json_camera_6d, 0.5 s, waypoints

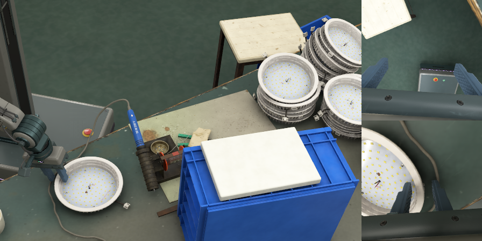R -355 163 1635, 20 65 73, -95 -4 29, 33. L 203 -481 2002, -6 68 73, -20 71 -67, 110. Camera 1357, 6 -68 -73
{"right": {"position": [-0.355, 0.163, 1.635], "rotation": [-0.221, 0.760, -0.611, -0.955, -0.041, 0.294], "gripper": 0.033}, "left": {"position": [0.203, -0.481, 2.002], "rotation": [0.979, 0.183, -0.090, -0.195, 0.713, -0.673], "gripper": 0.110}}

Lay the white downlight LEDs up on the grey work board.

{"right": {"position": [-0.354, 0.167, 1.640], "rotation": [-0.220, 0.760, -0.612, -0.955, -0.041, 0.293], "gripper": 0.000}, "left": {"position": [0.203, -0.481, 2.002], "rotation": [0.979, 0.183, -0.090, -0.195, 0.713, -0.674], "gripper": 0.110}}
